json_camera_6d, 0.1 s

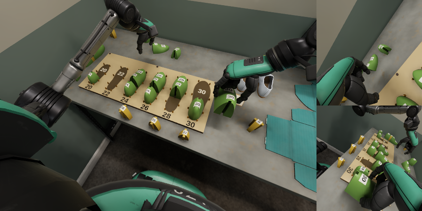R 213 -27 432, -2 66 75, -92 -31 24, 33, tips 15 14 124, 15 79 126, 7 45 63, -10 42 56, -22 42 51. L -52 -248 595, -13 41 90, -59 70 -40, 35, tips 15 -13 124, 15 -81 126, 6 -44 74, -10 -40 66, -21 -39 60. Base. Head 20 51. Camera 468, -4 -53 -85
{"right": {"position": [0.213, -0.027, 0.432], "rotation": [-0.386, 0.687, -0.615, -0.922, -0.306, 0.237], "gripper": 0.033, "thumb": [0.015, 0.014, 0.124], "index": [0.015, 0.079, 0.126], "middle": [0.007, 0.045, 0.063], "ring": [-0.010, 0.042, 0.056], "little": [-0.022, 0.042, 0.051]}, "left": {"position": [-0.052, -0.248, 0.595], "rotation": [0.795, 0.588, -0.151, -0.593, 0.699, -0.399], "gripper": 0.035, "thumb": [0.015, -0.013, 0.124], "index": [0.015, -0.081, 0.126], "middle": [0.006, -0.044, 0.074], "ring": [-0.010, -0.040, 0.066], "little": [-0.021, -0.039, 0.060]}, "base": [0.000, 0.000, 0.000], "head": [0.351, 0.893]}

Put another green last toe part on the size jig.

{"right": {"position": [0.187, -0.072, 0.460], "rotation": [-0.398, 0.685, -0.610, -0.917, -0.316, 0.244], "gripper": 0.018, "thumb": [0.017, 0.045, 0.117], "index": [0.018, 0.049, 0.118], "middle": [0.007, 0.045, 0.062], "ring": [-0.011, 0.042, 0.056], "little": [-0.021, 0.041, 0.051]}, "left": {"position": [-0.044, -0.267, 0.606], "rotation": [0.889, 0.445, -0.111, -0.444, 0.774, -0.451], "gripper": 0.035, "thumb": [0.015, -0.013, 0.124], "index": [0.015, -0.081, 0.126], "middle": [0.006, -0.044, 0.074], "ring": [-0.010, -0.040, 0.066], "little": [-0.021, -0.039, 0.060]}, "base": [0.000, 0.000, 0.000], "head": [0.351, 0.891]}
